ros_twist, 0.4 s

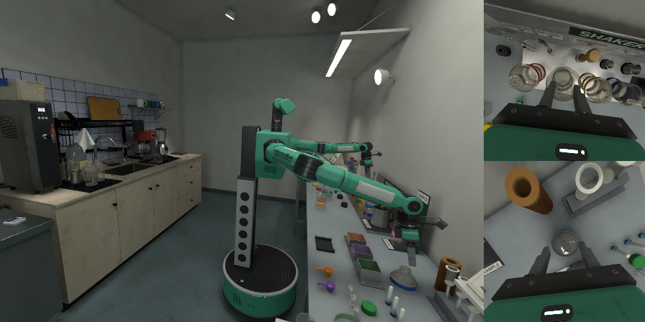R 657 -603 116, 20 -7 -98, -32 -95 1, 59. L 715 256 222, 21 1 -98, 0 -100 -1, 36. Base. Camera 225 -1463 605, -26 94 -20, 96 27 4

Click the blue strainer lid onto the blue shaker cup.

right_twist: {linear: {x: -0.013, y: 0.012, z: -0.050}, angular: {x: 0.00, y: 0.00, z: 0.00}}
right_gripper: {position: 0.059}
left_twist: {linear: {x: -0.017, y: -0.002, z: -0.036}, angular: {x: 0.00, y: 0.00, z: 0.00}}
left_gripper: {position: 0.022}
cmd_vel: {linear: {x: 0.000, y: 0.000}, angular: {z: 0.000}}
